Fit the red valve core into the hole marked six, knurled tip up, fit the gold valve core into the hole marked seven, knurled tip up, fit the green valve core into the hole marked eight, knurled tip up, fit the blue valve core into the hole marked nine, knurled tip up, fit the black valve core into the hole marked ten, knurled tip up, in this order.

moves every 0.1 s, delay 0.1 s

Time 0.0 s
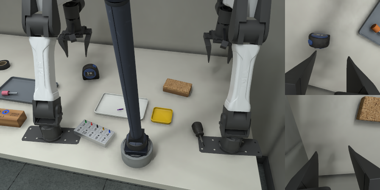C541 R576634460499600498400499508075 L428634471501600498400501508075

hold
L502500493500505500500
L506500483501512501500
L508500474501517502500
L510499471501519502500
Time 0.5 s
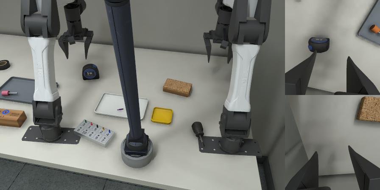C541 R576634460499600498400499508075 L430635467500600498402500517075

L510500470501520501500
L510501470501520501500
L509502471501520501500
L510502472500521502500
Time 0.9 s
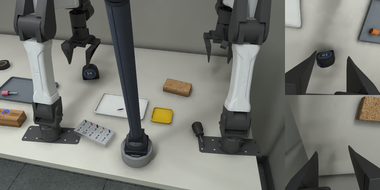C541 R576634460499600498400499508075 L434636456498600498410499543075

L510502472500520502500
L510502471501520502500
L509502470501520501500
L508503471501521501500
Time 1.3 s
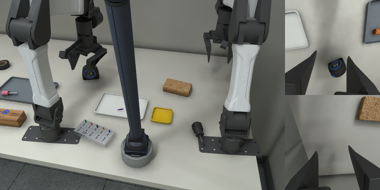C541 R576634460499600498400499508075 L439637443496600498427498568075

L508504471500521502500
L509505471500520502500
L510504471500520501500
L509503472501520501500
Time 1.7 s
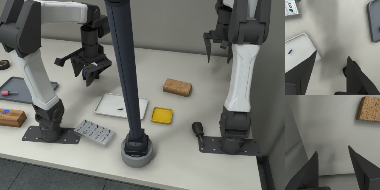C541 R576634460499600498400499508075 L443639433494600499445498583075

L508503471500521502500
L506503470499520502500
L505503470499519502500
L506504470500519502500
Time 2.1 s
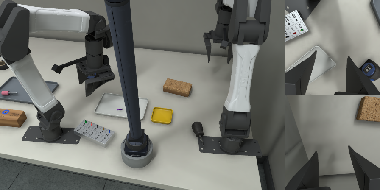C541 R576634460499600498400499508075 L447640422492600500469498595075

L508505469500520502500
L509506469500519501500
L509506470499519500500
L509506470499519501500
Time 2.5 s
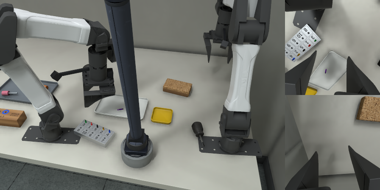C541 R576634460499600498400499508075 L451642410491600501495498600075

L508506469499520502500
L507508469499519503500
L507510470499519504500
L508511471500519504500
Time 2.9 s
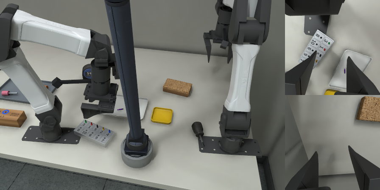C541 R576634460499600498400499508075 L455644397489599503525500597075

L508509473500518502500
L508506478499514500500
L505507485499509500500
L500509491500504502500
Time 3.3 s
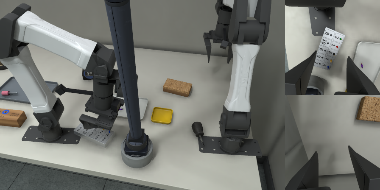C541 R576634460499600498400499508075 L459647389489599505544500590075

L497509495
hold
hold
hold
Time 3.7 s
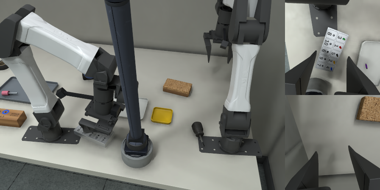C541 R576634460499600498400499508075 L458648388488599505545501589075

L503508496498505500500
L506513494496511500500
L506518494496513500500
L504519495496510499500
L502519497497506500500
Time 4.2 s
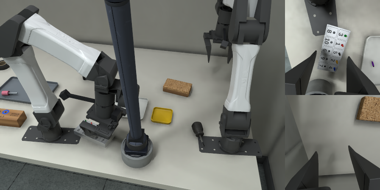C541 R576634460499600498400499508075 L460652386490599503554503584075

L500517498
L499514498
L498510499
L498507499
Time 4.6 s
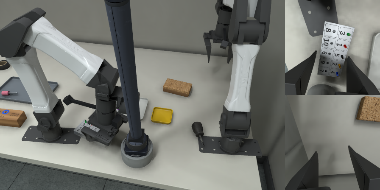C541 R576634460499600498400499508075 L461658385491600501558505581075

hold
hold
L498502499500501501480
hold
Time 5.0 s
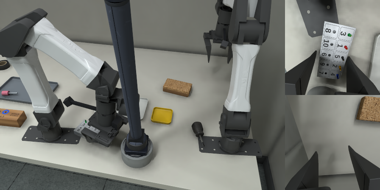C541 R576634460499600498400499508075 L461659385491600501558504581075

hold
L498502499499501501492
hold
hold
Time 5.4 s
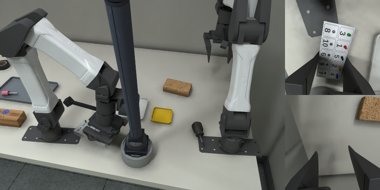C541 R576634460499600498400499508075 L461659386491600502559504581060

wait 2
L504501502499500500500
L510500505499499499500
L516500509
L520500511
L519500511499500498500
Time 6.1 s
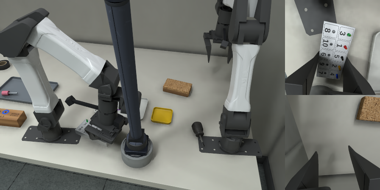C541 R576634460499600498400499508075 L464659388491600501558505582060

L516500510499500498500
L512500506
L510500503
hold
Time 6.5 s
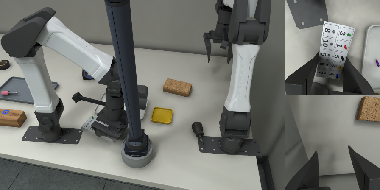C541 R576634460499600498400499508075 L467659391490600500557505582060

hold
L507500501499500498511
hold
hold
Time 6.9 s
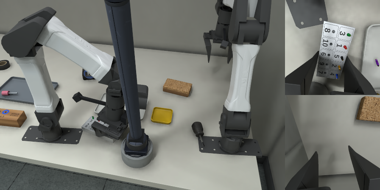C541 R576634460499600498400499508075 L467659391490600500557506582071

L507500500500501498500
L507498500
L504492500
L501484500500499498500
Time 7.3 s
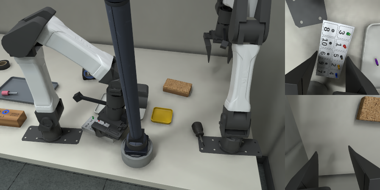C541 R576634460499600498400499508075 L468658391491600500557505582071

L499480500500493498500
L500479499500485497500
L501482499500481498500
L501484500499480498497
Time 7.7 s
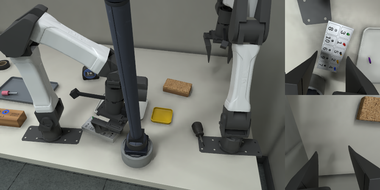C541 R576634460499600498400499508075 L467652391493600499543504590071

L500487502499481498500
L499489503500481498489
L497493503500481499500
L495495503499480499492
